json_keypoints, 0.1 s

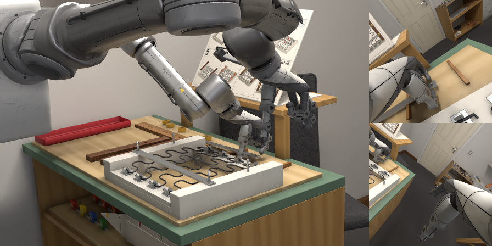R 505 -396 235, 0 0 -100, 100 -1 0, 104, tips 9 -10 133, 26 112 135, 7 113 135, -11 43 72. L 743 -35 35, 2 -6 -100, -100 2 -2, 19, tips 16 -27 122, 17 -75 123, 7 -47 78, -11 -43 71. Base. Camera -353 -1279 592, 55 79 -26, 81 -58 -5
{"right": {"points": [505.1, -396.1, 355.0, 443.2, -395.6, 235.0, 566.9, -396.5, 235.0], "thumb": [8.7, -10.1, 133.0], "index": [25.9, 112.2, 134.9], "middle": [6.5, 112.7, 135.3], "ring": [-11.0, 43.1, 71.6]}, "left": {"points": [740.9, -28.3, 155.1, 723.8, -34.7, 35.0, 762.3, -35.3, 35.7], "thumb": [15.8, -26.7, 121.9], "index": [17.2, -75.5, 123.3], "middle": [6.8, -47.4, 78.1], "ring": [-10.7, -43.2, 70.5]}, "base": [0.0, 0.0, 0.000]}

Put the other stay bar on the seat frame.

{"right": {"points": [505.1, -396.3, 354.8, 443.3, -395.7, 234.8, 567.0, -396.6, 234.9], "thumb": [8.8, -9.9, 133.1], "ring": [-10.8, 43.1, 72.3]}, "left": {"points": [740.9, -26.7, 168.3, 723.7, -33.0, 48.1, 762.4, -33.6, 48.9], "thumb": [16.0, -27.4, 122.3], "index": [17.1, -74.7, 123.7], "middle": [6.8, -47.2, 79.5], "ring": [-10.7, -43.2, 70.9]}, "base": [0.2, 0.0, 0.000]}
